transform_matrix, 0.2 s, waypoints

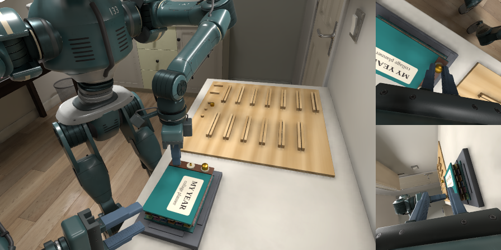R 557 -209 105, 7 99 -14, 5 -14 -99, 40. L 451 -17 73, 0 -1 -100, -72 70 -1, 15. Base. Camera 863 -327 521, -63 54 -56, 68 73 -6
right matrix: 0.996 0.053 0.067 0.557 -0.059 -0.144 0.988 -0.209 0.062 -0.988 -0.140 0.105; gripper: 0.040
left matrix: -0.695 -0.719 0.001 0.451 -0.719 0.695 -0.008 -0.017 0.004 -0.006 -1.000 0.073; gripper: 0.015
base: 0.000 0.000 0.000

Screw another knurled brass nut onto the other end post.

left matrix: -0.957 -0.291 -0.002 0.451 -0.291 0.957 -0.007 -0.017 0.004 -0.006 -1.000 0.072; gripper: 0.000
